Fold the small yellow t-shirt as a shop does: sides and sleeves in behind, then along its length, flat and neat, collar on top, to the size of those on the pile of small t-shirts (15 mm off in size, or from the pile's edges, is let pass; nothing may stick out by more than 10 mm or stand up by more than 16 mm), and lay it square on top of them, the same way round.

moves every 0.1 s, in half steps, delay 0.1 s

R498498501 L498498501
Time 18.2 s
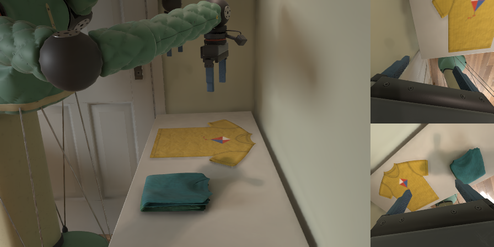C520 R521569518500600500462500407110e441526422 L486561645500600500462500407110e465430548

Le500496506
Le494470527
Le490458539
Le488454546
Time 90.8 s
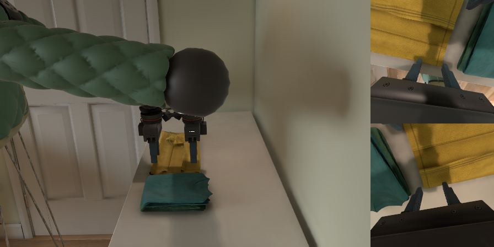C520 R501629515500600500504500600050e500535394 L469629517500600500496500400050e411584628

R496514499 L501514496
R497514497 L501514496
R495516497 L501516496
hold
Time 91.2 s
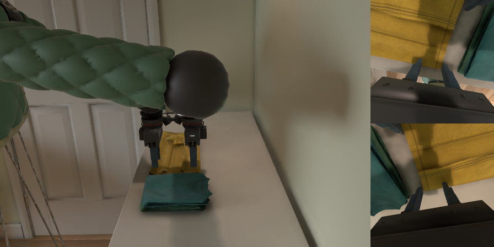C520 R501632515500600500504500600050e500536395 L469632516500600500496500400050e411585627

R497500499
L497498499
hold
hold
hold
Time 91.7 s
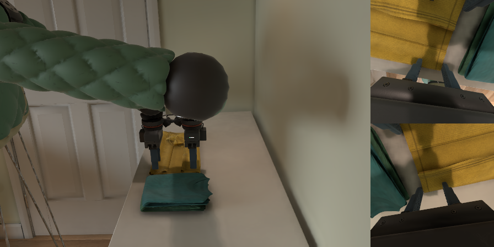C520 R500633515500600500504500600050e500536395 L469633516500600500496500400050e411585627

R499506498 L499506498
R498516501 L499516498
R498518501 L499518498
R500514500 L499512498
R499508498 L499508498
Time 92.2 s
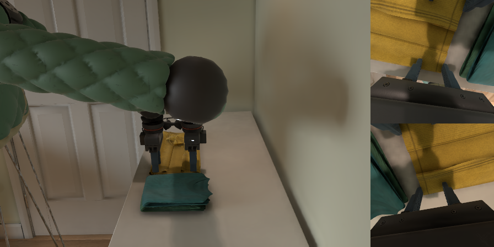C520 R501636515500600500504500600050e500539396 L470636516500600500496500400050e410587627

R497506499 L499508498
R497504499 L497504499
L497502499
hold
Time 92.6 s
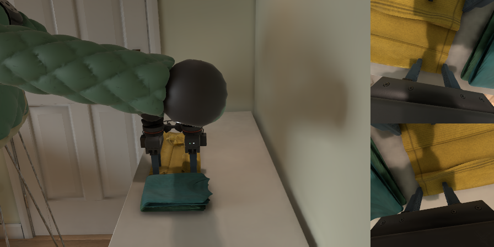C520 R501638515500600500504500600050e500539396 L469638516500600500496500400050e409587627

R499502498
hold
hold
R497500497500500500495 L499500498500500500495
hold
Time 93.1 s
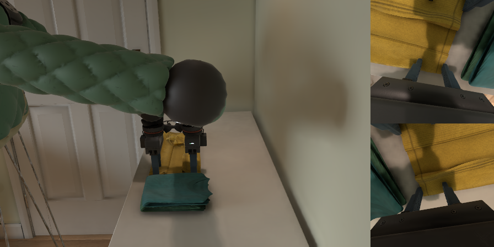C520 R500638515500600500504500600045e500540397 L470638516500600499496499400045e409587627

R499502498500500500490 L497500499
hold
R499500498502500499510
hold
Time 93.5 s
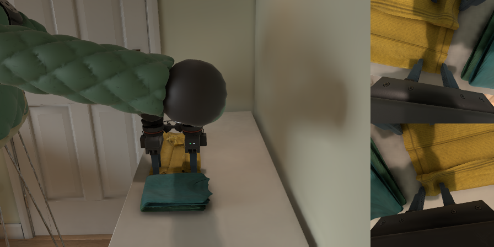C520 R501638515500600500504500600043e500540396 L470638516500600499496499400045e409587627

hold
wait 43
R497502497500500500494 L497500499502500499497
hold
hold
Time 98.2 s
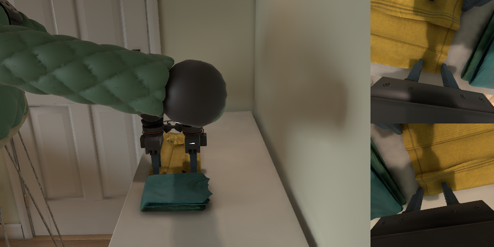C520 R501638515500600500504500600047e500540396 L469638516501600500496500400042e409587626

hold
R497500499500500500497 L500500500501500502497
hold
L497500499
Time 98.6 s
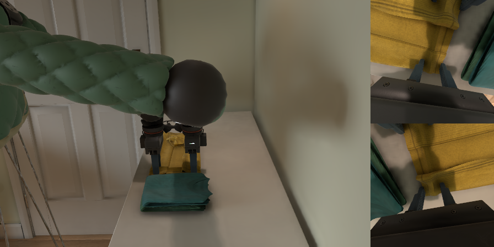C520 R501638515500600500504500600038e500540397 L470638516500600500496500400039e409587626

R499502498500500500497 L497500499500500500496
hold
hold
R497502499500502500496 L497500499500500500497
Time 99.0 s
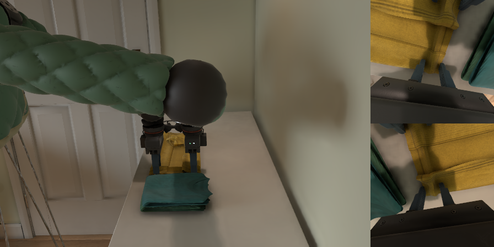C520 R501638515500600500504500600035e500540397 L469638516500600500496500400035e409587627

L497500499502500499497
hold
L499500498500500500500
R499502498502500499497 L500500500500500500496
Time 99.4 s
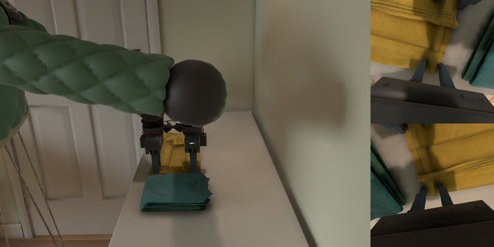C520 R501638515500600500505500600031e500540397 L469638516500600500496500400032e409587627

L498500501
hold
R497502499500500500496 L497500499500500500496
hold
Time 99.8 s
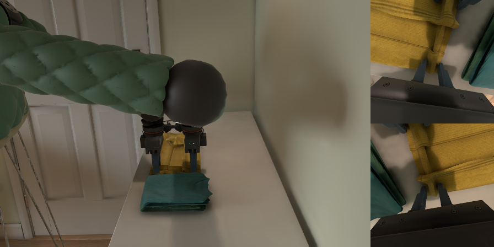C520 R501638516500600500504500600025e500540397 L470638517500600500496500400025e409587627

hold
R499502498500500500497 L497500499500500500497
hold
L498500501
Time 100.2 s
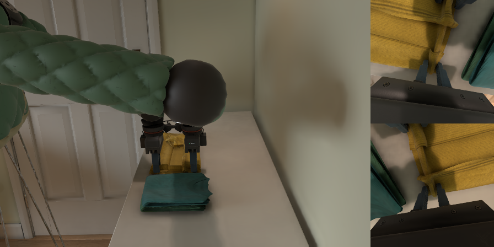C520 R501638516500600500504500600022e500540397 L469638517500600499496500400022e409587627

R497502497500500500495 L500500500502500499496
hold
hold
R499502498500500500497 L497500499500500500496
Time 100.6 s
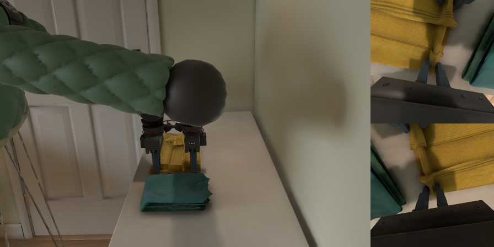C520 R501638516500600500504500600018e500540397 L470638517501600500496500400018e409587627

hold
hold
R499504496500500500496 L498500501501500502497
L498500501501500502497
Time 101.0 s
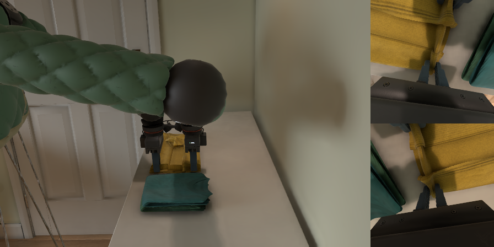C520 R501638516500600500504500600012e500540397 L470638517500600500496500400012e409587627

R497502499
R497504499500500500497 L497502499500500500497
L497500499500500500497
L497500499500500500505
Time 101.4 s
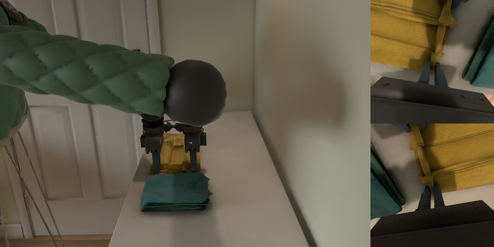C520 R501638516500600500504500600009e500540398 L470638517500600500496500400012e409587627

L500500500500500500490
hold
R499504496500500500495
R499504496500500500495 L497500499
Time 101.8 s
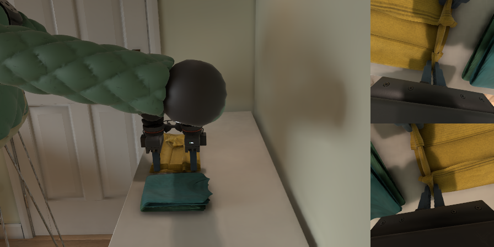C520 R501638516500600500504500600007e500540398 L470638517500600499496499400006e409587627

R499504496
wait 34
R498494494 L497492499
R498484494 L499482496
R498478494 L498476494
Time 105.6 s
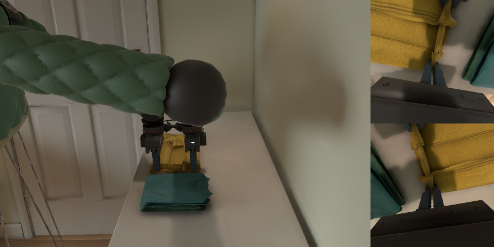C520 R501637516500600500504500600007e500539397 L469637517500600499496499400006e409586627

R498472494 L498472494
R497470492 L497470492
R499470490e503484495 L497470491e518490496
R498472488 L499472490
